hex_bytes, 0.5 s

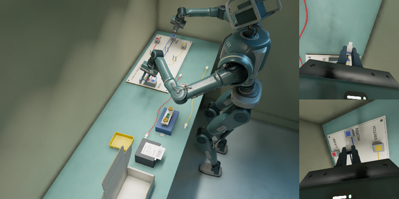R 211 1153 1882, -12 91 39, 89 27 -37, 15. L -33 1151 1273, -39 92 -6, -88 -35 33, 16. Base. Camera 2106, 0 72 69, 100 0 0

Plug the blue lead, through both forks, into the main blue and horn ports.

6CA7E5B357CF811794FFF7807C1ADD8609B77F8FF7800800800
